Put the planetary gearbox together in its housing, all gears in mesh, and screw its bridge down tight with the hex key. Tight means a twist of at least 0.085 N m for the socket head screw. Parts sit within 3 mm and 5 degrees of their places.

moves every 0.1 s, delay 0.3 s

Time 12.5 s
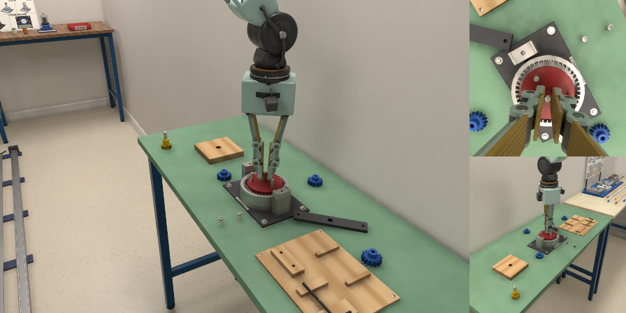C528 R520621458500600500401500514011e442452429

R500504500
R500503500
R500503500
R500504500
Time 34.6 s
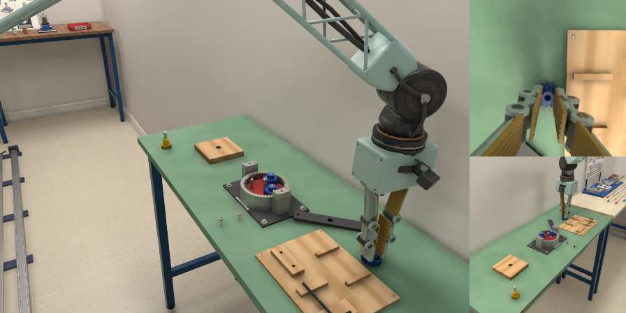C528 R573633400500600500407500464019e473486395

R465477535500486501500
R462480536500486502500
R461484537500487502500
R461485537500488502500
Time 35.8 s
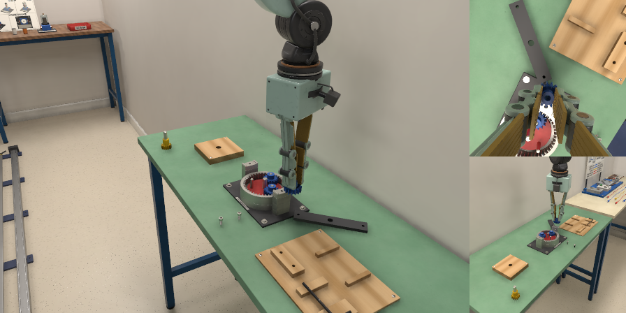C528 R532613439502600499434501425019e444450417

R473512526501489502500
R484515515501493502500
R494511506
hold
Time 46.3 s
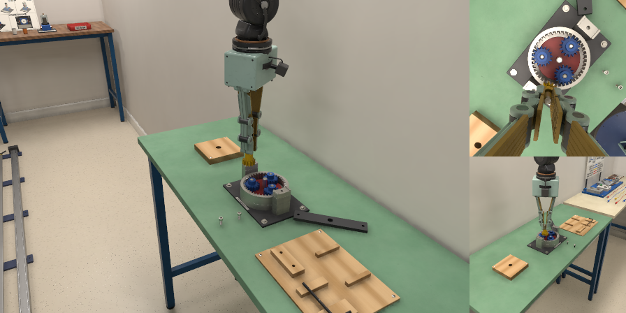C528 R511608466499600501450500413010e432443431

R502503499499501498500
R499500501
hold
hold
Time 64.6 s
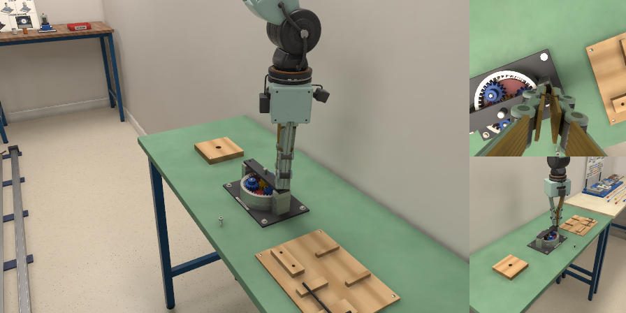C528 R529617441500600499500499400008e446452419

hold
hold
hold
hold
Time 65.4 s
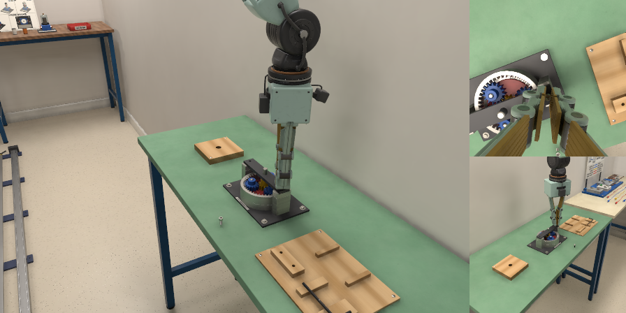C528 R529617441500600499500499400008e446452419

hold
hold
R500501500
R500502500501500498500
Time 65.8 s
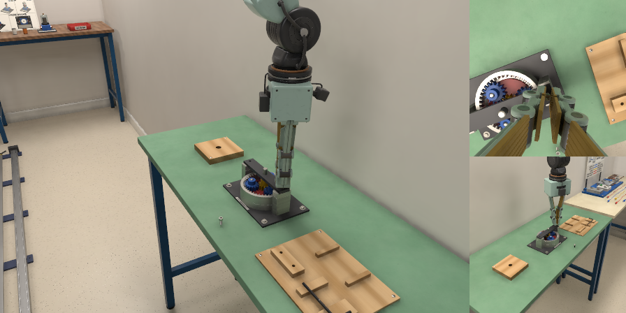C528 R529617441500600499500499400008e445451419

R500504500
R499503500
R500502500
R500501500
hold
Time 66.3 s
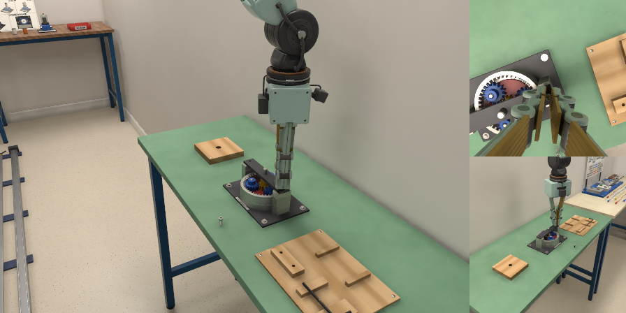C528 R529617441502600500500500400008e445451419

hold
hold
hold
hold
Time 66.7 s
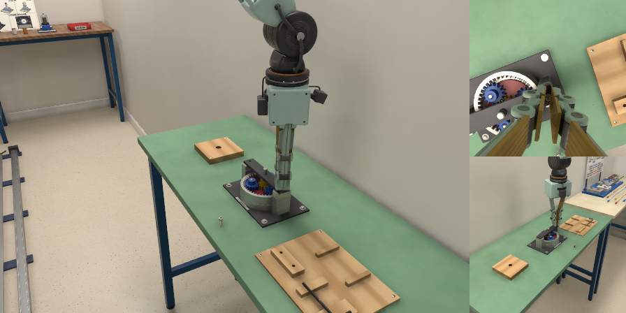C528 R529618441502600500500500400008e445451419

hold
R500500500500516499500
R500500500500533499500
R501500500500540500500
R501500500501540501500
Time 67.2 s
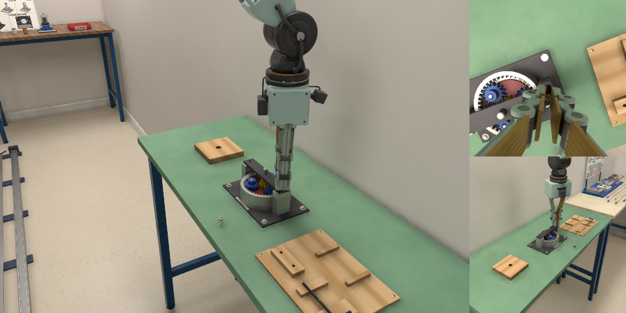C528 R529618441502600500498500400008e445451419

R501500500501540500500
R500500500500539499500
R501500500500539499500
R501500500500540500500
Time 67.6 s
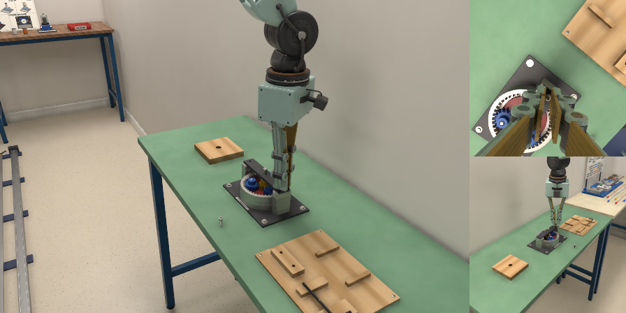C528 R529618441501600499442500418008e445452419

R501500500501540500500
R500500500500540500500
R500500499500541500500
R500500499500541500500
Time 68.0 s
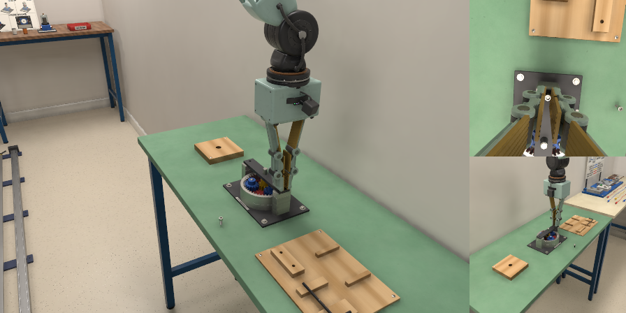C528 R529618441501600498407500464008e446452420

R500500499500541499500
R500500499500542500500
R500500499500542500500
R500500499500542500500
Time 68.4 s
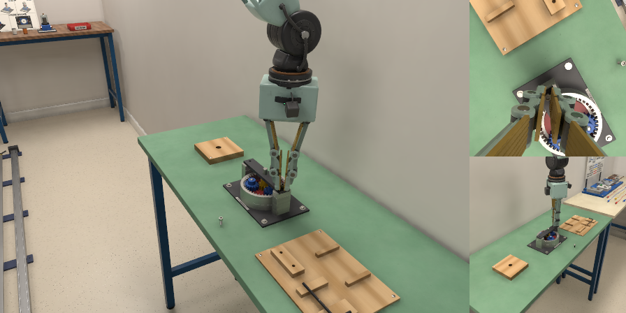C528 R529618441500600498403500524008e446453420

R500500499500543500500
R500500499500543500500
R500500499500543500500
R500500499500543500500
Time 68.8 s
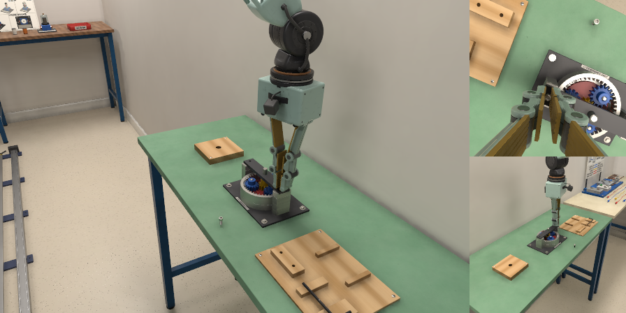C528 R529618441498600498436500577008e447453420

R500499500500543500500
R499499500500542500500
R499499500500542500500
R499499499500542500500
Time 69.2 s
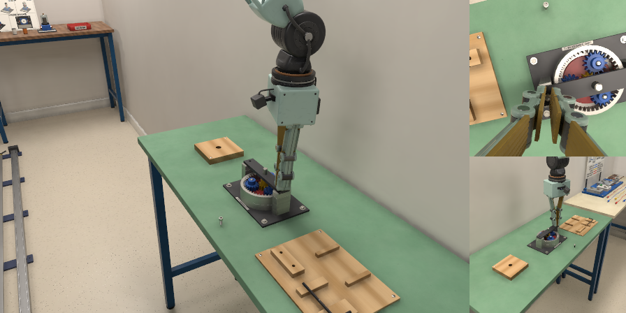C528 R529618441498600500495500600008e447453419

R499500500500542500500
R499500500500542500500
R499500500500541500500
R500499500500541501500
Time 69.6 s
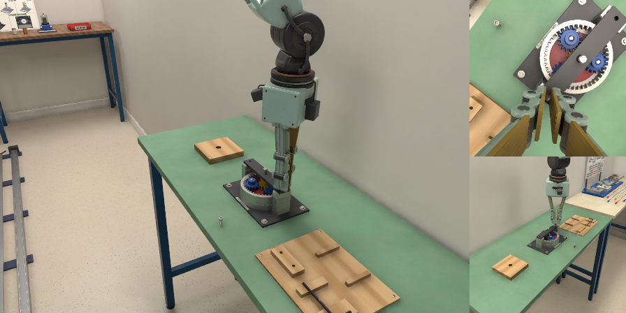C528 R529618441498600501555500584008e447453418

R500499500500541501500
R500499500500541500500
R499499500500541499500
R500499500501541500500
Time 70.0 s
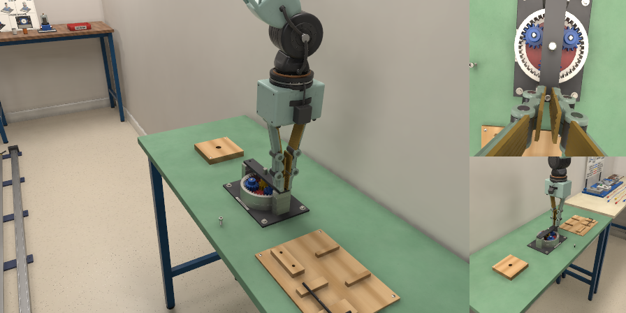C528 R529618441499600502593500536008e447453418

R500499500501541501500
R500499500500540501500
R500499501500540500500
R500499501500540499500
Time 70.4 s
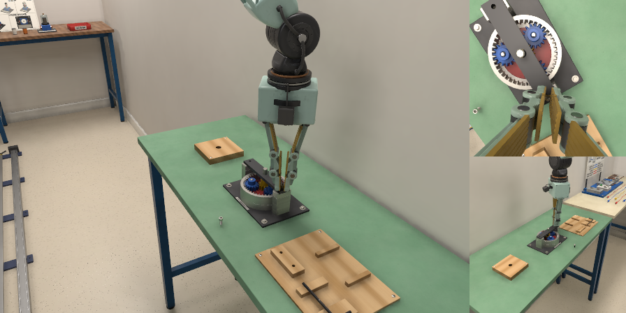C528 R529618441501600502597500476008e446452418

R500499500501539500500
R500499500500535500500
R500499500500522500500
hold
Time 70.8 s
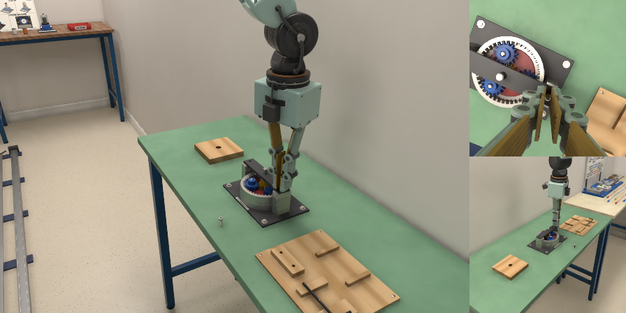C528 R529618441502600501566500425008e446451418

hold
R500499500500500500514
R500499500500500500508
hold
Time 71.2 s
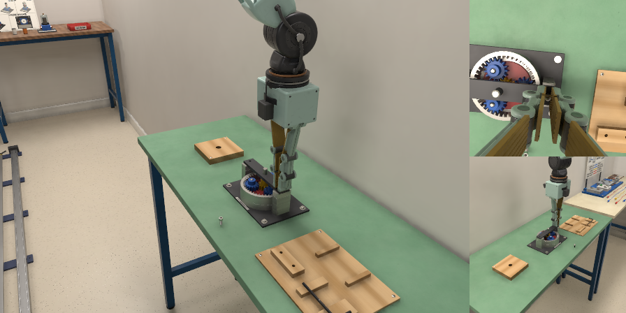C528 R529618441502600501545500410008e445451418

hold
R500500500
R500501500500489500500
R500500500499472501500
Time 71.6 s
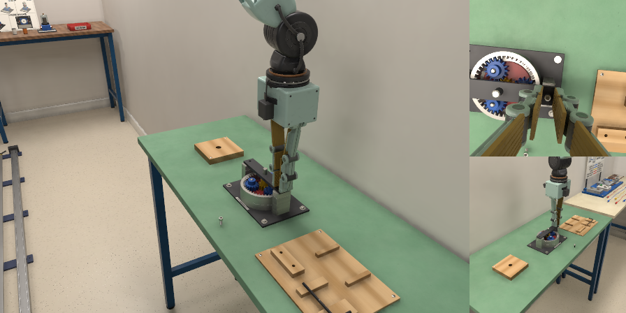C528 R529618441502600501545500410016e445451418

R500499500499461502500
R501499500499458501500
R501499500499458500500
R499500500500458500500
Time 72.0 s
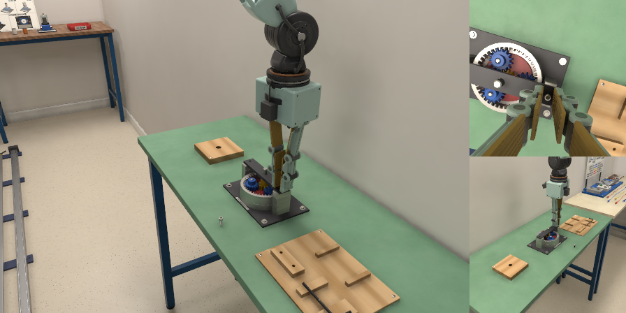C528 R529618441501600501567500425016e446451418

R500500500500459500500
R500500500500459500500
R500500501500458500500
R500500500500458500500
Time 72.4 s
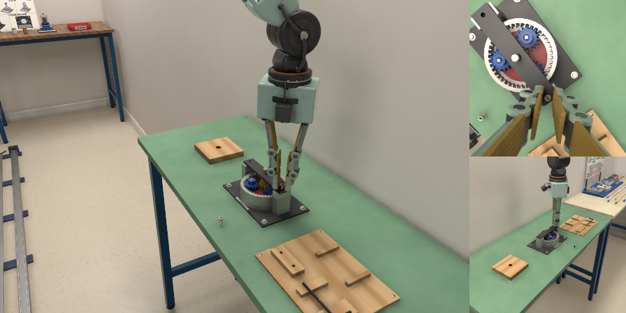C528 R529618441500600500598500479016e446452419

R500500499500459500500
R500500500500459500500
R500500500500458500500
R500500500499458500500
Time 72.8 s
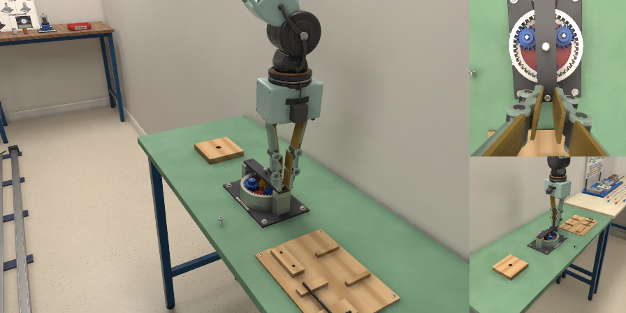C528 R529618441500600500592500540016e446452419

R500500500499459500500
R500500501500459500500
R500500500500458500500
R500500499500458500500
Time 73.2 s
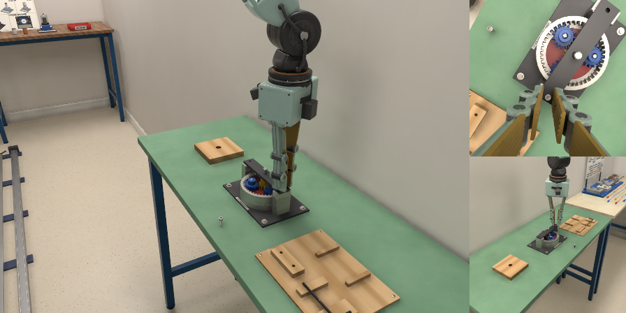C528 R529618441500600500551500586016e446452419

R500500500500459500500
R500500500500459500500
R500500500500458500500
R500500500500458500500
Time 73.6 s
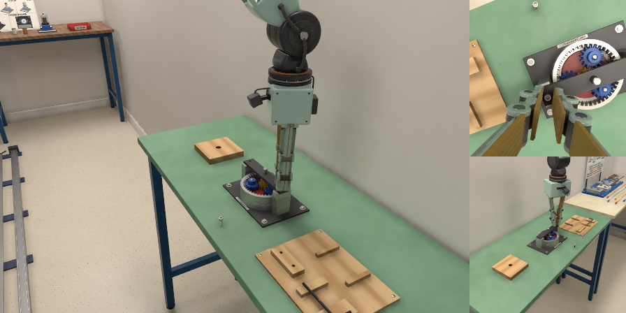C528 R529618441500600500492500600016e446452419

R500500500500459500500
R500500500500459500500
R500500500500458500500
R500500500500458500500
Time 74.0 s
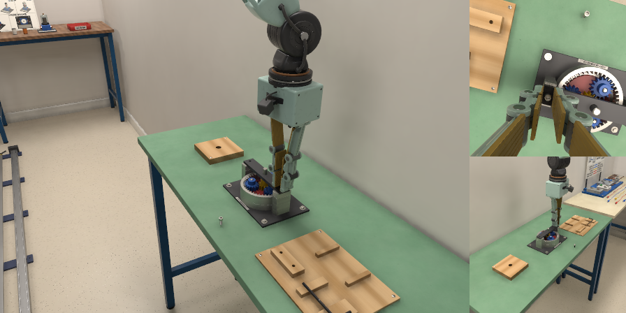C528 R529618441500600500435500576016e446452419

R500499500500459500500
R500500500499459500500
R500500500500458500500
R500500500500458500500
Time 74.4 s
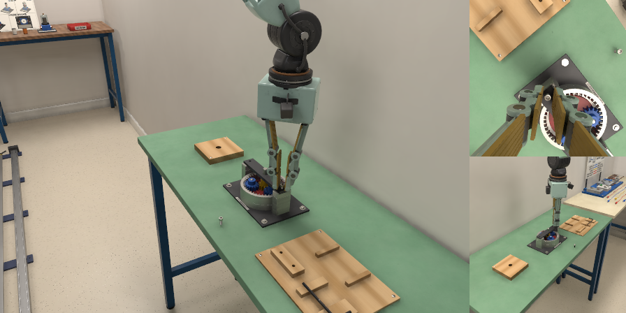C528 R529618441500600500403500524016e446452418

R500501499500459500500
R499500500500459499500
R500500500500458499500
R500499500500458500500
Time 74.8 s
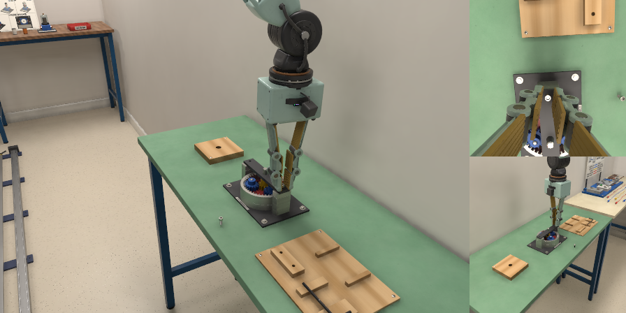C528 R529618441500600500407500463016e446452419

R501500501500458500500
R500500500500459500500
R500500500500459500500
R500501500500460500492
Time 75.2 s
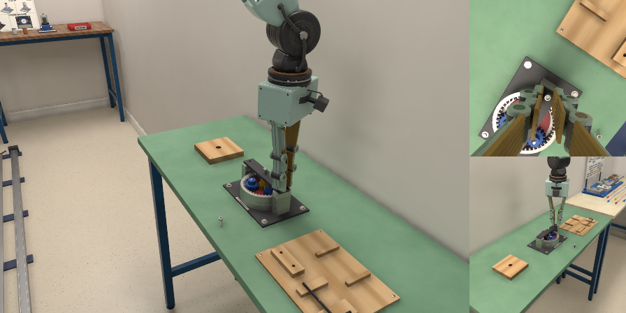C528 R529618441500600500447500415016e446452419

R500500500500472500500
hold
hold
R500500500500500500500
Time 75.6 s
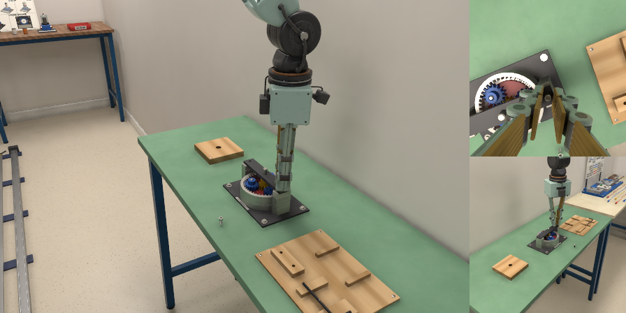C528 R529618441500600500503500400016e446452419

hold
R500500500500501500497
R500500500500514500500
R500500500500531500500
R500500500500540500500
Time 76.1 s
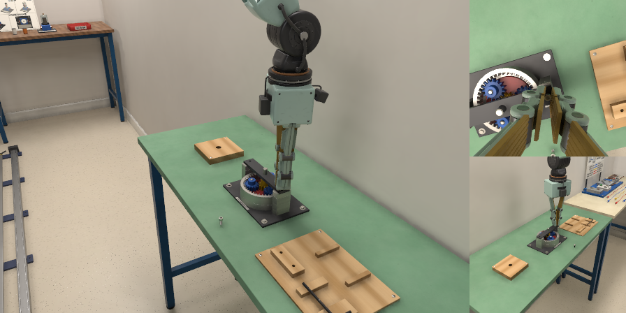C528 R529618441500600500508500400009e446452419

R500500500500542500500
R500500500500542500500
R500500500500542500500
R500500500500542500500
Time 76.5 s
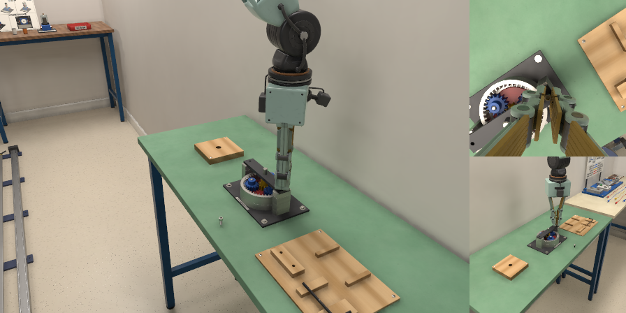C528 R529618441500600500471500404009e446452419

R500500500500542500500
R500500500501541500500
R500500500501541500500
R500500500500542500500
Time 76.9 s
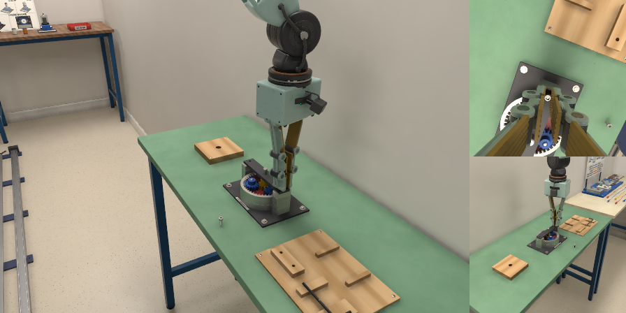C528 R529618441500600500420500440009e446452419

R500500500500542500500
R500500500500542500500
R500500500500542500500
R500500500500541500500
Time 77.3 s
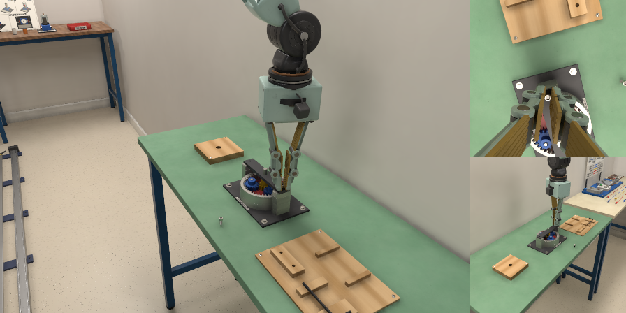C528 R529618441500600500400500498009e446452419

R500500500500541500500
R500500500500542500500
R500500500500542500500
R500500500501542500500
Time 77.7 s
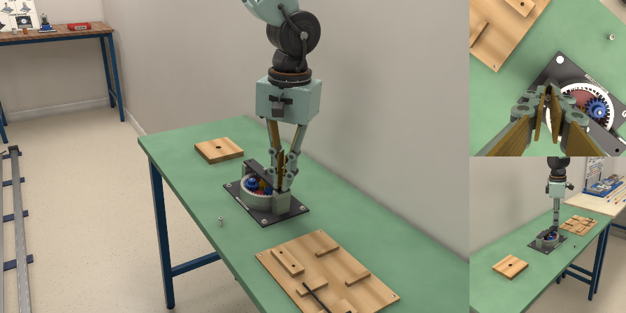C528 R529618441500600500418500557009e446452419

R500500500501541500500
R500500500500541500500
R500500500500542500500
R500500500500542500500
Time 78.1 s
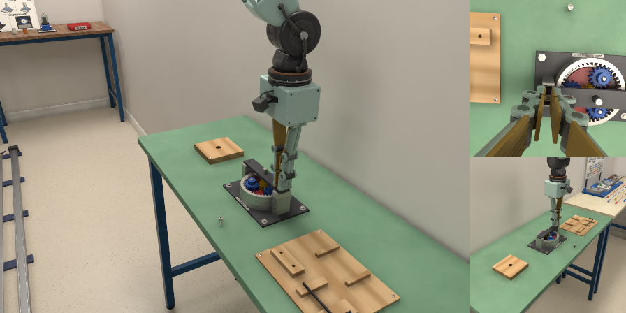C528 R529618441500600500467500594009e446452419

R500500500500542500500
R500500500500541500500
R500500500501542500500
R500500500501542500500
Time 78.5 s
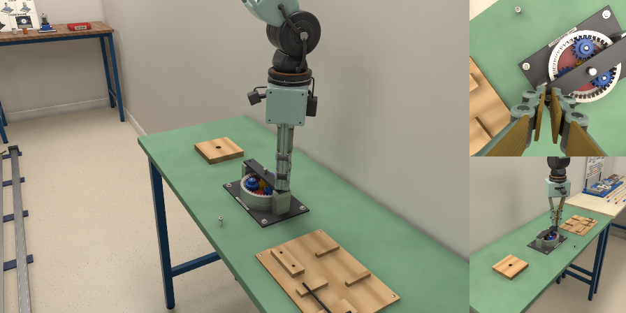C528 R529618441500600500528500596009e446452419

R500500500500542500500
R500500500500541500500
R500500500500541500500
R500500500500542500500
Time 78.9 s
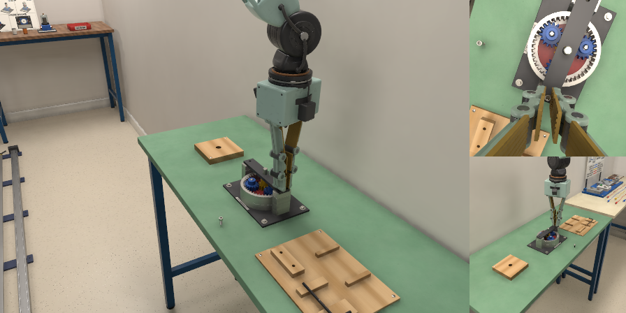C528 R529618441500600500579500562009e446452419

R500500500500542500500
R500500500500542500500
R500500500500541500500
R500500500500541500500
